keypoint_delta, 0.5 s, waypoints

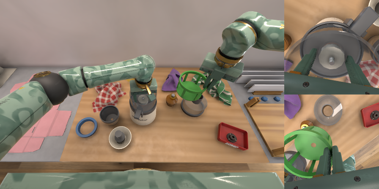R 256 375 310, 0 100 0, 85 0 -53, 6. L 5 509 337, 0 100 1, -99 0 -13, 64. Base. Head 0 54. Camera 662, 0 81 58, 100 0 0

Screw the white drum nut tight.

R500500500505499497495500503 L500501500540500438460499560 B500500500
